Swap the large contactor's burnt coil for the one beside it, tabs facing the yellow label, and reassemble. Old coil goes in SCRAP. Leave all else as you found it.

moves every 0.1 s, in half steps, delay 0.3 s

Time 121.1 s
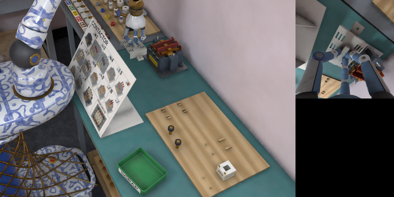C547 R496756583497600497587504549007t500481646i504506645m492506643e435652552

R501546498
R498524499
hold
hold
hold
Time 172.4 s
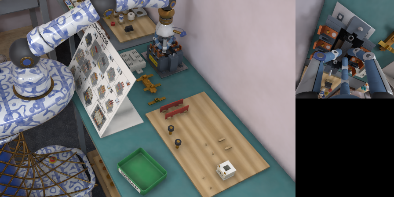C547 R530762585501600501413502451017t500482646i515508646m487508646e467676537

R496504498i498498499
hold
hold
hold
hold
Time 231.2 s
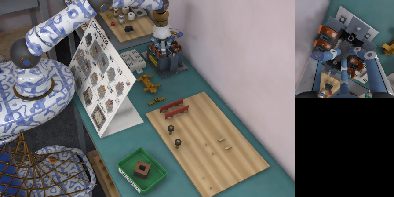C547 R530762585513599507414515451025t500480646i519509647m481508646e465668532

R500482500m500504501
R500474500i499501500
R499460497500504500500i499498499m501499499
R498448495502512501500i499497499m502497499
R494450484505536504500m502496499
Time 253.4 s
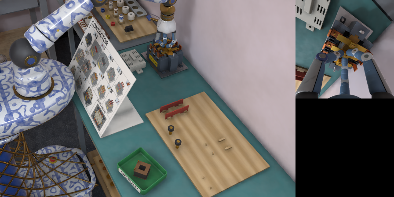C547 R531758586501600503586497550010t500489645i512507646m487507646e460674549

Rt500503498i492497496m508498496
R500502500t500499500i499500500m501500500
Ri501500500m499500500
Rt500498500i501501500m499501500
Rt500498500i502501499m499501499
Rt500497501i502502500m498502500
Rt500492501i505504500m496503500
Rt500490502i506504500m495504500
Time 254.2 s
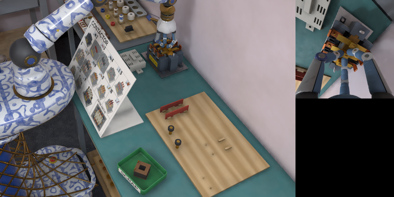C547 R531758586501600503586497550013t500488645i514507647m485508647e460674549

Rt500490502i507504501m495503501
Rt500493502m495503501
Rt500494502i506503502m495502502
Ri506503502m495502501
R500498500t500497501i507503502m495502501
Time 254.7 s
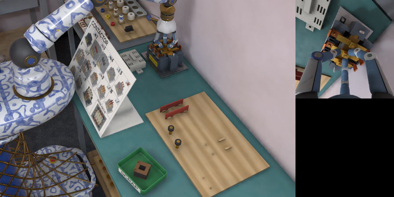C547 R531757586502600503586497550024t500479646i516510645m483511646e460674549

R500492500t500499501m494501502
R500478496500502500500i506502503
R498460488500508500500t500503499i505501502
R498458462500520500500t500504499i501499501m499499500
R500474428499540502500i497498499m504498499
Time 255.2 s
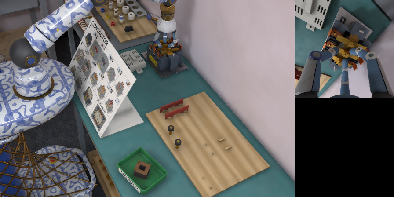C547 R531755586501600503587497550033t500475648i521513647m479512647e459673549

R499494398501556503500i496498499
R498512380501566503500
R498522376499570502500i498499499
R499526374499570502500m501500500
R499528374499568502500
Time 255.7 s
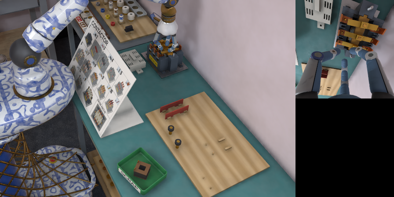C547 R531751566501600503599498513028t500479647i520511647m481511647e456663541

R499530374499568502500
R498532376497570503500
R498534376497570503500e516510476
R498532380497566501500e519514475
R497530388498562499500e520514474
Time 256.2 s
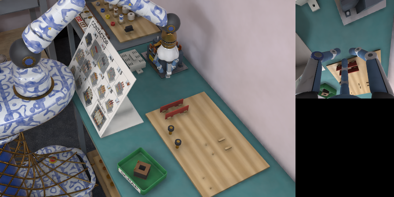C547 R531759532500600502587500450026t500479647i519510646m481511647e458660532

R498524406498552499500
R498516432498536499500
R498510462500522500500
R500504485
hold
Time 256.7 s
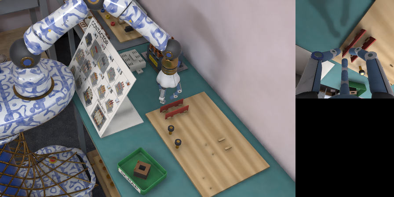C547 R531766506500600501551500414026t500479647i519510646m481511647e463663526

hold
hold
R500504500t500504500i496498500m504498500
R499510502t500504499i496498499m505497498
R501514503497500501500t500502500i499500500m502499500
R501514503t500502499i498499499m502499499
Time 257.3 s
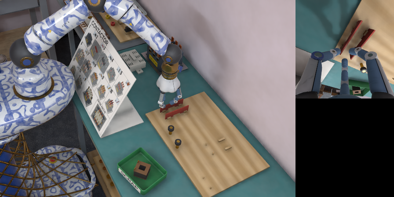C547 R531767504500600501548500412026t500479647i518510646m481511647e464664525

R501516503t500506498i493496497m507496497
R500518500t500501500i499500500m501500500
R500520500t500504499i495497498m506497498
R500520500t500498501i502501502m497502502
Rt500498501i502501502
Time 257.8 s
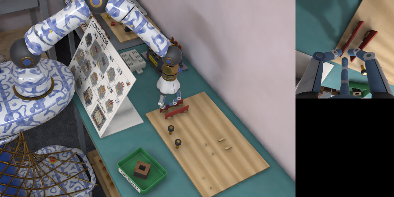C547 R531771504500600500548500412012t500486645i512507645m488507645e465666526

hold
R498500499
hold
hold
hold
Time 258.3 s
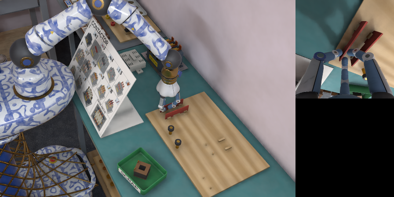C547 R531774504500600500548500412016t500484646i514508647m486508646e466667526

hold
hold
Rt500502500i498499500m502499500
Rt500504500i496497500m504497500
Rt500504500i496497500
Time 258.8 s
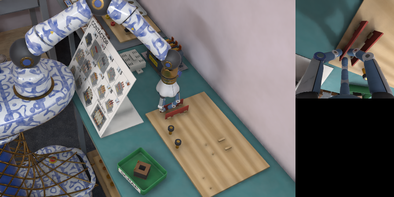C547 R531774504500600500548500412016t500484646i514508647m486508646e466667526

Rt500504500i495497500m504497500
Rt500504500i495497500m504498500
Rt500499500i499500500m505497500
Rm505497500
Rt500502499i498498499
Rt500508497i492495496m505496496
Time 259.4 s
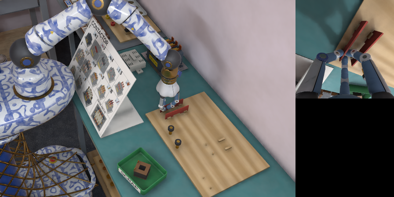C547 R531774504500600500548500412006t500488647i509506648m491506647e466667526

Rt500513494i486491491m511493491
Rt500515493i483490489m515490489
Ri485490490
R500498500502498501500i486490490m514490490
R501488498506498500500t500513493
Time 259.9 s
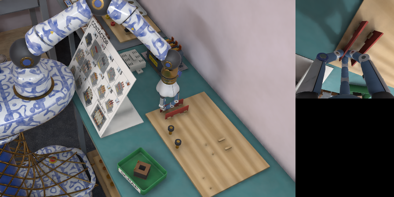C547 R531774504500600500548500412001t500489646i506504646m494504646e466667526

R501476498512500503500
R500460500
R500446504
R500440522
R498444540
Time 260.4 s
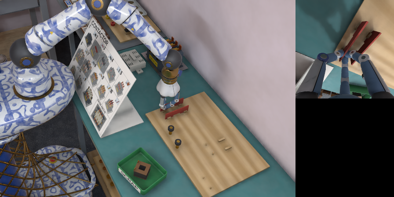C547 R531771504498600505548505412001t500490646i506504646m494504646e465665522

R499456571502500501500i487489490
R497464594
R496470609500498500500
R495474615m513489490
R494476619
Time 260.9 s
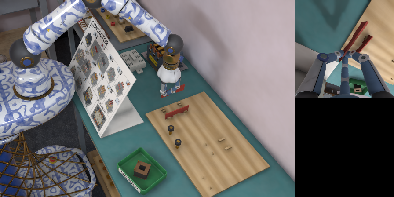C547 R531757515498600506548506413001t500490646i506504646m494504646e459659528

R496478618
R494478617
R494478617i488488491
R494480617
R495486611503498499500
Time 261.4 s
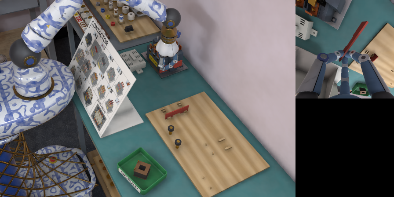C547 R529750546498600505549505413001t500489646i506504646m494504646e454659541

R496502594
R497516570
R500530541
R500534515500500500500
R501522503
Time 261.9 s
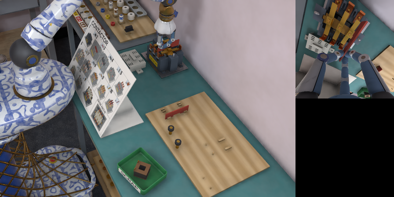C547 R527748574498600506550506413001t500489646i506504646m494504646e452665551

hold
Ri488488491m512488490
hold
hold
R500498500496500498500
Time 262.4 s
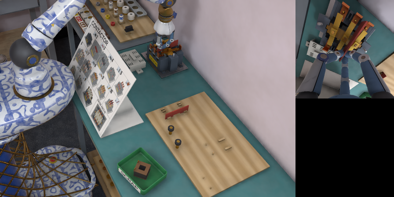C547 R527753578498600505550506413001t500489647i506504646m494504646e454668552

R500498500494500500500
R500502500
R500506500497498501500
hold
R500504500500500500500i489488491
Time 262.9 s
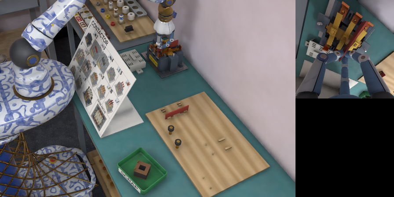C547 R527753578499600503550503413001t500489647i506504646m494503646e453669553

R500504500
R500506500501500498500
R498508499502500496500
R499510497502500496500
R499508497
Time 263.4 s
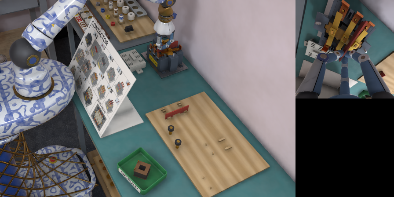C547 R527754578498600502550503413001t500489647i506504646m494503646e454669553

R500508500501500498500t500514492i490488491m511489491e495502507
hold
hold
hold
Rt500510495i493492495m507493495
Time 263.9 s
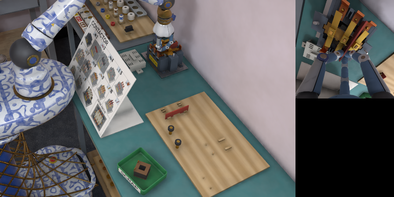C547 R527757578501600503550502414001t500489647i506503646m494503646e452669554

R500502500t500502499i498498499m502498499
Rt500499500i501500500m499500500
Rt500499500i501501500m499501500
Rt500499500i502501500m498501500
Rt500498500i502501500m498501500
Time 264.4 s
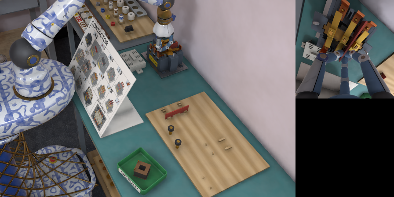C547 R527757578501600503550502414003t500487647i506504646m493504647e452669554

Rt500495500i507503500m493504500
Ri507503500
Rt500498499
Rt500501499
Rt500501500
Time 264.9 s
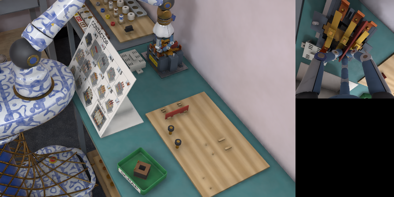C547 R527757578501600503550502414015t500482647i512507646m487507646e453669554

hold
R498496499
R498490499
R499480497
R502464490
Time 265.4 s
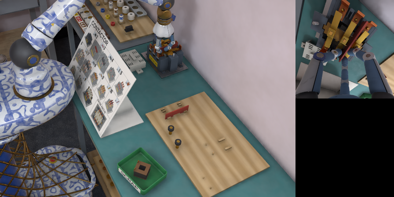C547 R527757578501600503550502414018t500483647i515508646m485508646e452669554

R503458471
R507474438
R509496406499502502500
R511514385
R512524377497502501500
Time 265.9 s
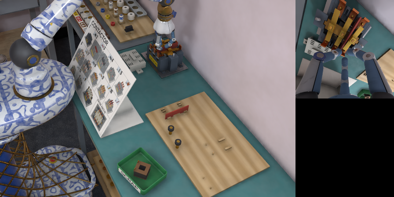C547 R528750571501600503550502414018t500483647i515508646m485509646e451664550

R511528375
R511530375
R511530375497500501500
R511530375496502500500
R513530375
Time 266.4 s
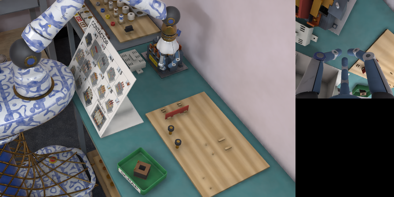C547 R531756539500600503549502413018t500483647i515508646m485509646e456661538

R510528376
R511528381
R509524395497500501500e529524458
R506518422
R503512451498502499500
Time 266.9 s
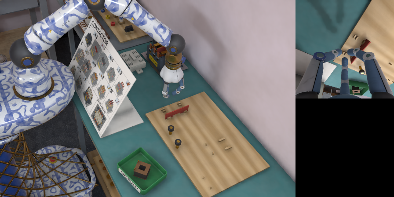C547 R535764506500600501548501413018t500483647i515508646m485509646e464665524

R502506475
hold
hold
hold
R500516504
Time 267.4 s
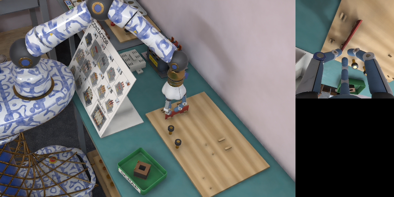C547 R536767494500600500548500412018t500483647i515508646m485509646e468668519

R501532507
R500536504
R500528500
R500514500
R500504500
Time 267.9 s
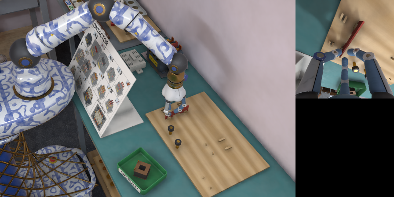C547 R536772495500600500548500412018t500483647i515508646m485509646e469670519

hold
hold
Rt500503500i498499500m502499500
Rt500505500i496498500m504498500
Rt500505500
Rt500505500i496498500m504497500
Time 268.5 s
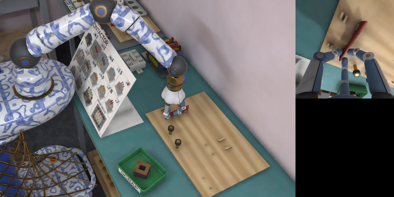C547 R536774495500600500548500412017t500483647i514508646m485508647e470671519

Rt500505500i496498500m504497500
Rt500501500i496497500m504497500
Rt500500499i501500499m505497499
Ri501500499m506496499
Rt500505498i496497498m503498498
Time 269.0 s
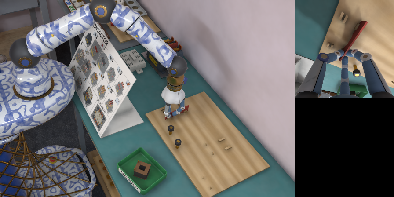C547 R536774495500600500548500412007t500489648i510506647m490506647e470671519

Rt500511495i489493495m508495494
Rt500515493i484491491m513491490
Rt500515492i485490490m514489489
Ri487490491
Rt500514493m513489490
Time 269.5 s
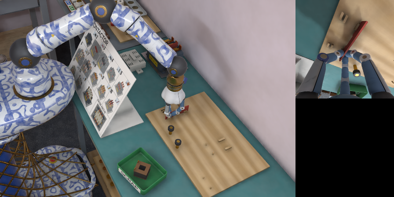C547 R536774495500600500548500412001t500490647i506505646m494505646e470671519

R500498500
R500488500506498502500
R500474500511498505500
R501456498
R500442504
R497438529i488489491m512488491
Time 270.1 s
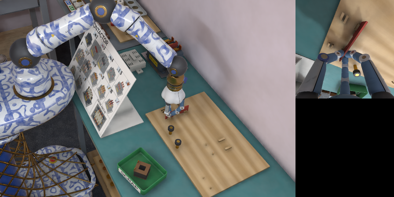C547 R536772495499600503548503412001t500490647i506505645m494505646e469670517

R494444556
R488456586
R486468607
R485474619502500501500
R484476621
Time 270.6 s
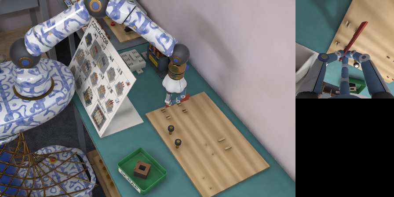C547 R535758503499600505548505413001t500490647i506504645m494504646e463662522

R483478623
R483478623500498500500
R483480623i489489491m511488491
R483480623
R483478623
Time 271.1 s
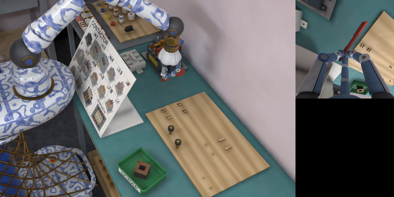C547 R530751535498600505549505413001t500490647i506504645m494504646e455659536

R483480623
R485484619
R485490613
R488508590503498499500
R491526563t500515492i489488492m510487492e497528533
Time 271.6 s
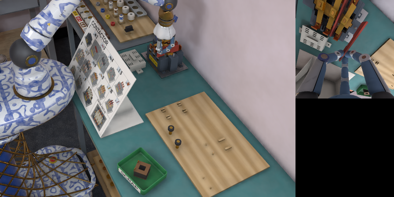C547 R525746568498600505549505413001t500490647i506504645m494504646e450661548

R495538533e501524524
R498540510e504516510
R500526500
hold
hold
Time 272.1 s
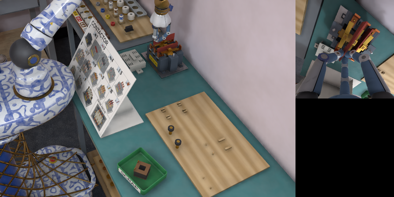C547 R523751585498600505550505413001t500489647i506504646m494504646e450668555

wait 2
Ri490488491m509487491
R500498500
R500494500
R501494498
R501498498497498503500t499515491i491488492m509488492
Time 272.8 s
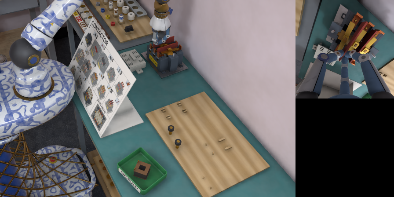C547 R523753585498600506550506413001t500489647i506504646m494503646e450668555

R501502498497496503500
R503506499
R503506499
R502506501
hold
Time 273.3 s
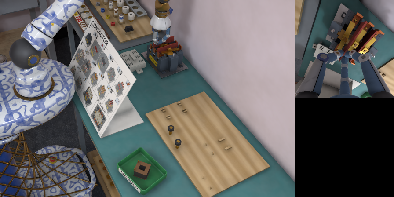C547 R523753585497600504551505414001t500489647i506503646m494503646e451669556

R498504499
R499506497501500498500
R498510499502500496500
R498510499502500496500
R498508499
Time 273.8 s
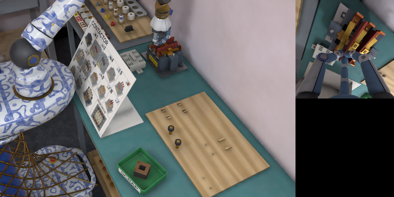C547 R523755585498600504551505414001t500489647i506503646m494503646e451670556

R500506500t499516492i492488492
hold
hold
Rt499515492i491492493m509492493
Rt500507497i497495497m504495497
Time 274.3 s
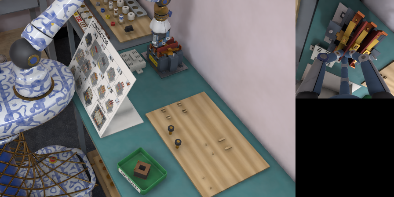C547 R523757585499600505551505414001t500489647i506503645m494503646e451669556

R500502500t500499500i501500500m499500500
Ri501500500m499500500
Rt500499500i501500500m498500500
Rt500498500i502501500m498501500
Rt500497499i504502500m496502500
Rt500495499i508504500m493504500
